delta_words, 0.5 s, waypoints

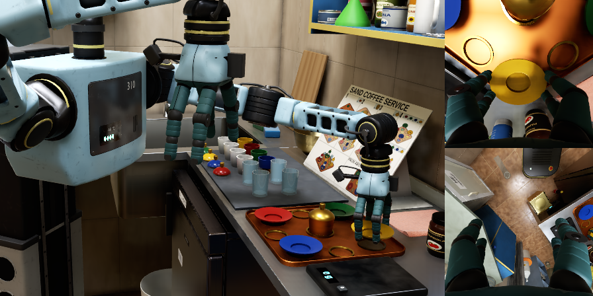R -19 192 730, 0 100 0, 37 0 93, 112, tips 19 -66 131, 19 66 131, -19 66 131, -19 -66 131. L 345 480 1114, 6 100 -3, 47 0 88, 77, tips 19 45 131, 19 -48 131, -19 -48 131, -19 46 131. Base. Camera 526, 1 27 96, 100 -3 0

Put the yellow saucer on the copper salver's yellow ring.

R away 1t500500500i500500500m500500500r500500500 L right 1 down 6 tipaway 0 close 15t500491500i500515500m500515500r500485500 B500500500
